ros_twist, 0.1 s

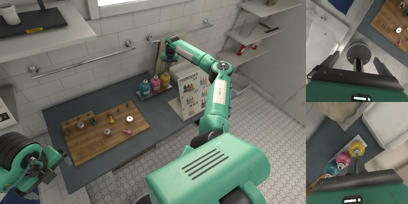R 515 -778 192, 1 -1 -100, -81 -58 0, 7. L 453 122 371, 0 0 -100, 0 -100 0, 110. Base. Camera 149 98 957, 29 -56 -78, -84 -54 8

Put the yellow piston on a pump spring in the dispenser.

right_twist: {linear: {x: 0.000, y: 0.001, z: -0.039}, angular: {x: 0.00, y: 0.00, z: 0.00}}
right_gripper: {position: 0.000}
left_twist: {linear: {x: 0.000, y: 0.000, z: 0.000}, angular: {x: 0.00, y: 0.00, z: 0.00}}
left_gripper: {position: 0.110}
cmd_vel: {linear: {x: 0.000, y: 0.000}, angular: {z: 0.00}}
